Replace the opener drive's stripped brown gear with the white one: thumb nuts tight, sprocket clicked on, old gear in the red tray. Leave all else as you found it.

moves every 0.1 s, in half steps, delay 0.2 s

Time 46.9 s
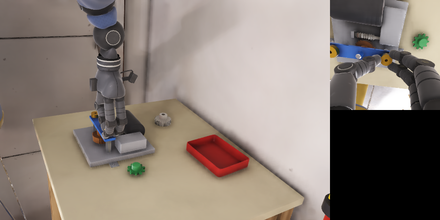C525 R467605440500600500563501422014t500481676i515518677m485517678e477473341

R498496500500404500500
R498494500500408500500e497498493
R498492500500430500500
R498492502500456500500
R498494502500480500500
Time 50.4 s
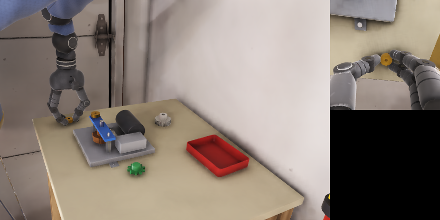C525 R426622486500600500415500447018t500479677i515520678m485519678e485479414

Rm500502500
R498492502t500498500
R498478502
R498456500500506500500m500501500
R500432498500518500500m500502500e483456454
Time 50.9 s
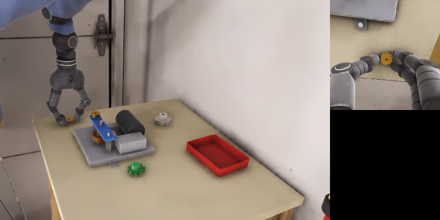C525 R426621486500600500415500447025t500475677i515523678m485522678e485479414

R507418495500542500500i500501500e479450441
R514414489500574500500e483456430
R523428483498596500500e491472428
R532450478498608500500e500488433
R540472474498610500500e508502435
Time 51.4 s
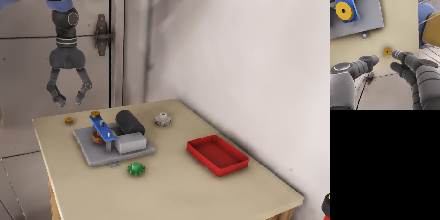C525 R429602484500600501401500486026t500475676i515524678m485524678e480468402

R545488469498610500500e513512439
R548498465498610500500e515518438
R548500465500608500500e515518436
R546498465500610500500e511520441
R541498468498608500500e511520447
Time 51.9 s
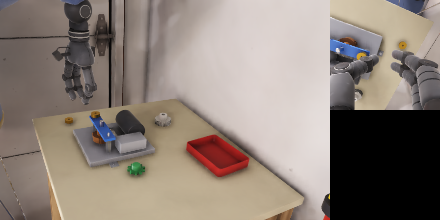C525 R442597474500600501445499584026t500475676i515524678m485524678e482469381

R536500475498608500500e508518456
R527500481498606498500e508516466
R518502487498598498500e508516476
R511508492500584498500e510518486
R506518497500562498500e513520495
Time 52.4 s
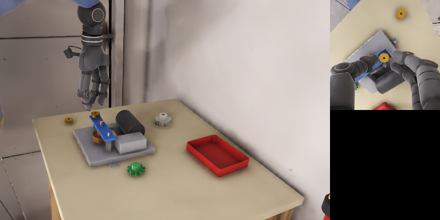C525 R451597468500600500532500595026t500475676i515524678m485524678e484472371

R500532500500532500500e517526505
R498534500500512500500
R498520500
R498506500t500505500i500495500m500495500
R496500501
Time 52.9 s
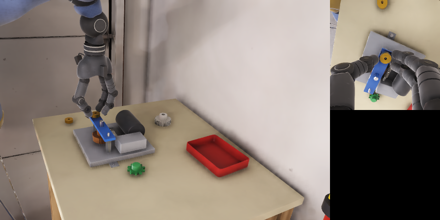C525 R453604467500600500566500575026t500475676i515524678m485524678e487478371

Rt500505500i500495500m500495500
Rt500499500i500495500m500495500
Rt500499500i500501500m500495500
Ri500501500m500495500
Rt500501500i500499500m500499500
Rt500507497i500493498m500496498
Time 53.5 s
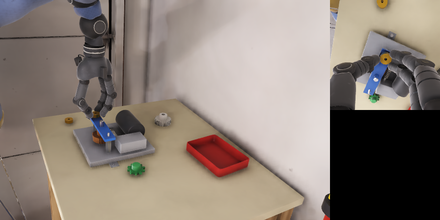C525 R453605467500600500566500575018t500477677i515520678m485517678e488478371

Rt500514495i500489496m500491496
R496500503500492500500t500514495i500489496m500490496
R496498503500474500500
R498498502500452500500t500513495i500489497m500490496
R498498502500426500500t500515494i500488496m500488495e496496499
R498498502500410500500t500517493i500487495m500487495
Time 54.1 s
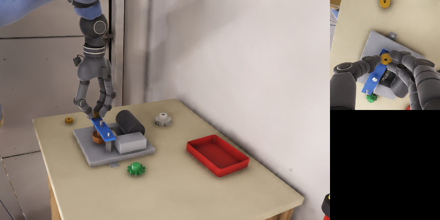C525 R453605466500600500555500583014t500480676i515518678m485515678e488479371

R498498502500406498500t500518493i500486495m500486495e497494496
R498498502500404500500
R498498502500404500500e495494497
R498500502500404500500
R498498502502402500500e495494497
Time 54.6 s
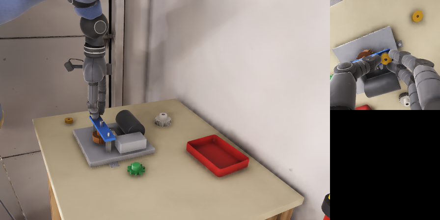C525 R453605467500600500483500599013t500480676i515517678m485515678e487477372

R498498502502404500500
R498500502500404498500e500496498
R498500502500404500500e496494501
R498500502500402500500
R498500502500402500500
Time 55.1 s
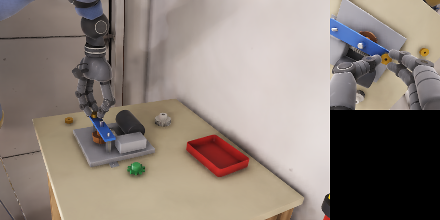C525 R453605467500600500412500548013t500481676i515517678m485515678e486475372

R498500500500404498500e496494499
R498500500500404500500
R498498502500404500500e496494499
R498500502502404500500
R498500500502404500500e495494497
